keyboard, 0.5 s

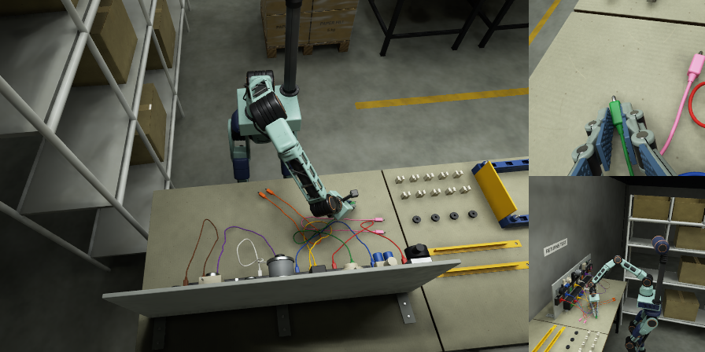R 308 1136 563, 52 76 39, 60 0 -80, 13. Base. Camera 1164, -3 85 53, 100 3 0

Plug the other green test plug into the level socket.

> a3 r82 s7 k3 e20 j7 x13
